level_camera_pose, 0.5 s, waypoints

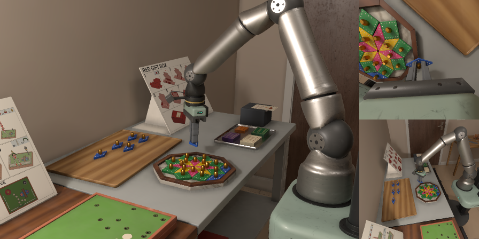R 55 455 1324, 0 100 1, -27 -1 96, 12. Camera 526, 0 28 96, 100 -1 0
R514614581500600501473499596012

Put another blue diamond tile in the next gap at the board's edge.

R531615565500600500443500582000
